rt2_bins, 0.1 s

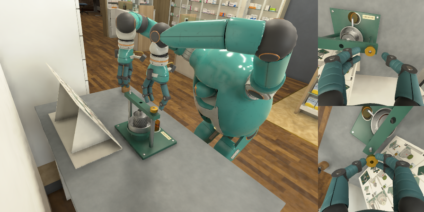R 522 -85 238, 0 0 -100, 64 77 1, 19, tips 0 -19 145, 12 17 146, -12 19 147. L 477 101 234, 1 0 -100, -23 97 -1, 49, tips 0 34 146, 12 -32 147, -12 -33 147. Base. Camera 772 640 590, -43 -74 -52, -89 46 8

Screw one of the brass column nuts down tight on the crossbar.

0 123 131 126 128 128 128 246 128 128 128 128 128 128 128 128 128 128 127 125 128 128 128 173 128 127 128 128 129 128 128 129 128 128 128 128
